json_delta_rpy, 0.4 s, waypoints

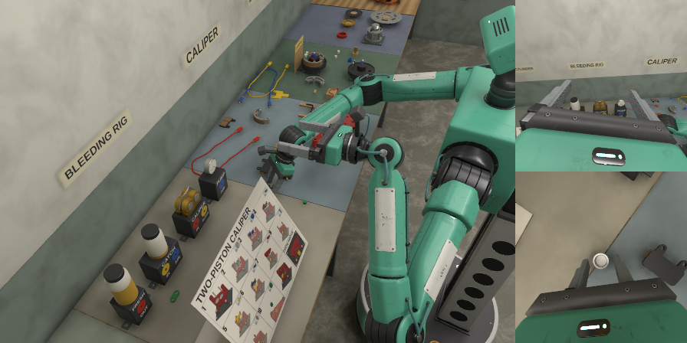R 638 226 29, 23 31 -92, 79 -61 -1, 46. L 444 438 499, 99 9 -7, 7 -97 -22, 110. Base. Camera 123 1072 1099, 40 -58 -71, -86 -51 -6

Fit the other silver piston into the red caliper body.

{"right": {"position": {"x": 0.0, "y": -0.1, "z": -0.5}, "rotation": {"roll": -0.5, "pitch": -0.2, "yaw": -0.3}, "grip": 0.00}, "left": {"position": {"x": 0.9, "y": 0.5, "z": -0.4}, "rotation": {"roll": 0.0, "pitch": -0.1, "yaw": 0.0}}, "base": {"forward": 0.1, "left": 0.0, "turn_left": 0.0}}
